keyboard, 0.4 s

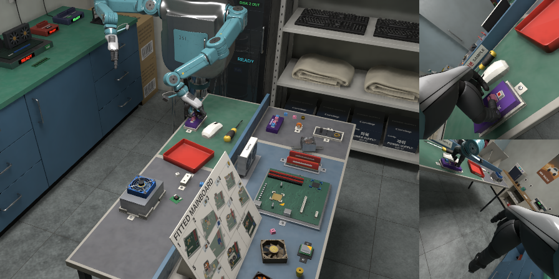R -475 975 2065, 1 100 0, 11 0 -99, 72, tips 15 -12 123, 15 106 124, 6 44 74. L -55 1109 1733, 9 99 6, -93 7 35, 15, tips 17 -26 106, 17 -67 108, 6 -44 74. Base. Camera 1987, 1 58 82, 100 -1 0

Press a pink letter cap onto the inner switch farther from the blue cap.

L> f4 x1 thumb 0 0 1
